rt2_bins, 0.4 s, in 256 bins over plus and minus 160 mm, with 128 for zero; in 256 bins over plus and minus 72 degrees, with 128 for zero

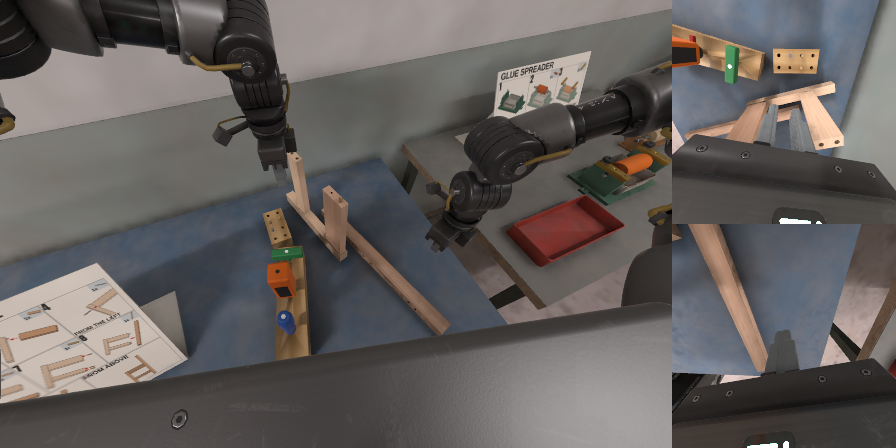R 368 -298 136, 1 0 -100, 52 -85 1, 0. L 529 60 264, -1 0 -100, 100 4 -1, 18. Base. Camera 121 -10 658, 55 -8 -83, -14 -99 0

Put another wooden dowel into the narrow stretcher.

0 128 128 128 128 128 128 255 147 152 45 128 128 130 213 128 128 128
